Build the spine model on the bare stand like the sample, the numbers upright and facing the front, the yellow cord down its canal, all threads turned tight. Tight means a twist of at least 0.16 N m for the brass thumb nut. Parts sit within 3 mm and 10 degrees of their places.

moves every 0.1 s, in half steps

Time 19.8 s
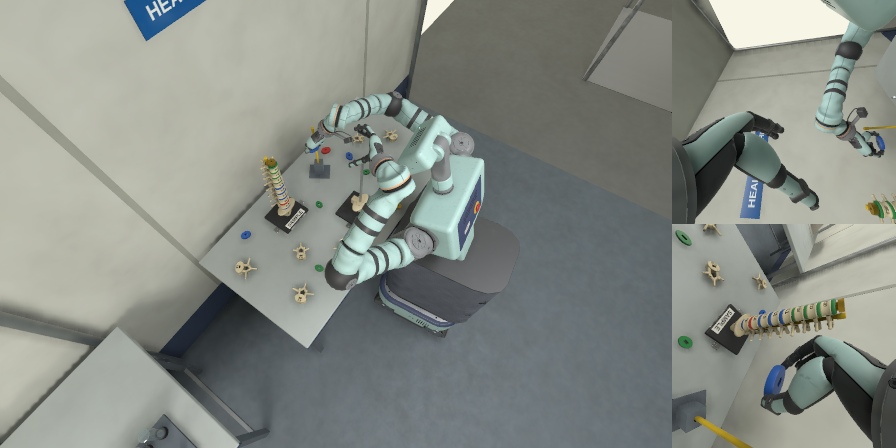C563 R467758462484590541415509447027t512512604i512565606m505538554e545743501 L505688403430555545476542412081t513510603i518411604m503410605e496721322

R501462502e511462485 L499458503e511462488
R501460504e511462485 L501460502e513462486
R501462502e511464485 L501462502e511464488
R503462501e510464483 L499460503e510462490
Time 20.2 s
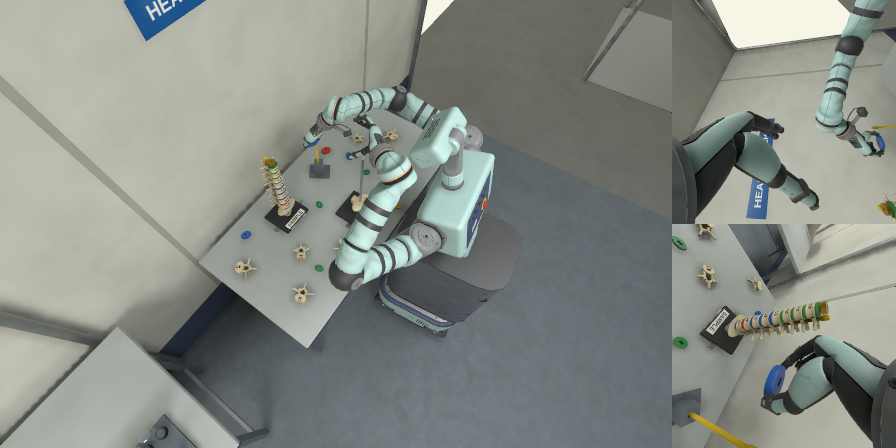C563 R466750462484590541415509447027t512512604i512565606m505538554e548733498 L504680403430555545476542412081t513510603i518411604m503410605e499713319

R501462502e510462483 L498460504499500498500e510460490
R501470502e509468484 L499466506e511464488
R499482503e507478485 L499478506e510472486
R501494504499500498500 L498490504
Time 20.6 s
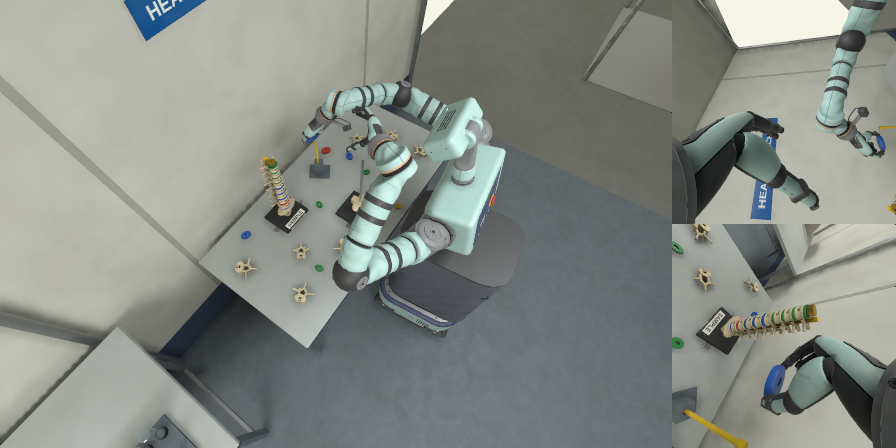C563 R466744463484590541415509447027t512512604i512565606m505538554e550726495 L504674404430556545477542412081t513510603i518411604m503410605e501704316

R501500502 L499498503
hold
R501492502
L507492500500500500500
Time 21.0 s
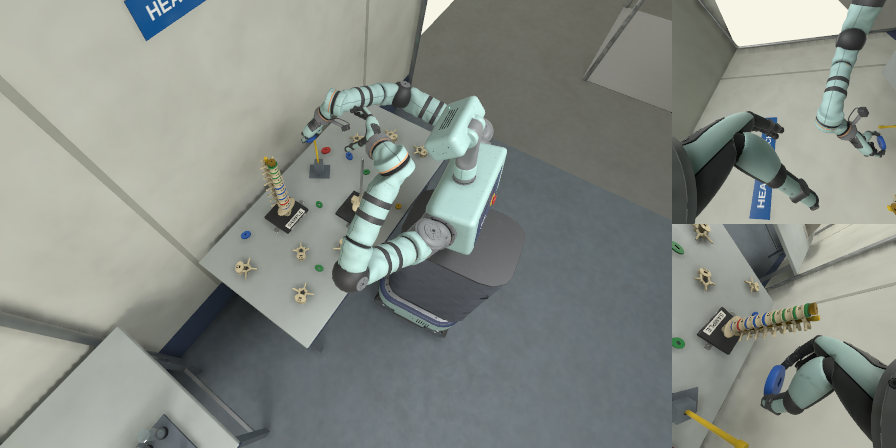C563 R465745463485590541416510447027t512512604i512565606m505538554e550726494 L502674405430556545477542412081t513510603i518411604m503410605e501704316

hold
B494497505
L503496501 B482490515
B469482525
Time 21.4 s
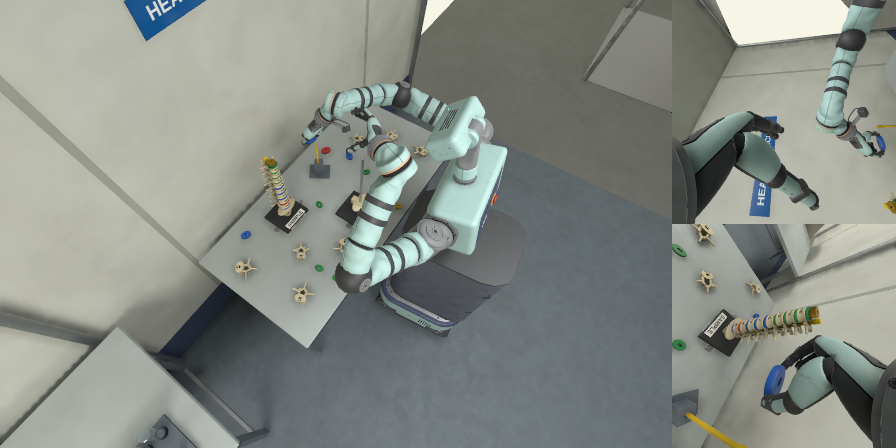C563 R466746460485590540417510446027t512512604i512565606m505538554e552726493 L504675403430557543479542412081t513510603i518411604m503410605e507704314

B460477532
B456474536
B457475535
B464479529
